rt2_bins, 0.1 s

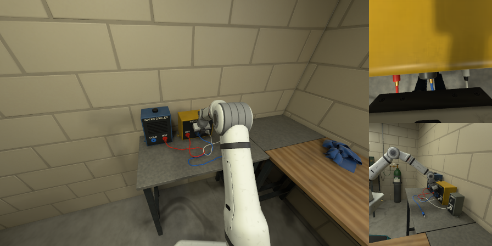R 746 74 916, 35 10 -93, 29 -96 0, 14. Base. Camera 13 153 1488, 84 3 -54, 4 -100 0

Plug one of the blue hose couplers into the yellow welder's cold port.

0 128 128 128 128 128 128 175 128 128 128
